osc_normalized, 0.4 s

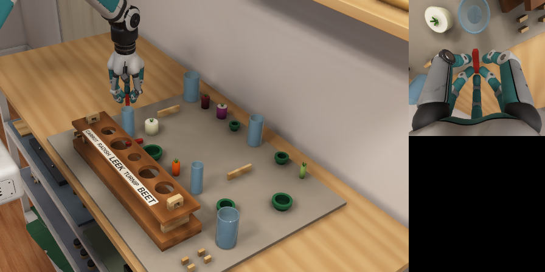R 593 278 951, 1 5 -100, -11 99 5, 27, tips 0 -30 147, 29 -9 147, 8 9 148, -13 18 147, -11 -5 148. Base. Camera 3 -905 1729, 49 65 -58, 82 -58 4

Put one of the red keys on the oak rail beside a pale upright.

[-0.646, -0.052, 0.221, 0.056, -0.039, 0.523, 0.85, 0.000, 0.000, 0.000, 0.000, 0.000, 0.000, 0.000, 0.000, 0.000, 0.000, 0.000, 0.000, 0.000, 0.000, 0.000, 0.000, 0.000, 0.000]
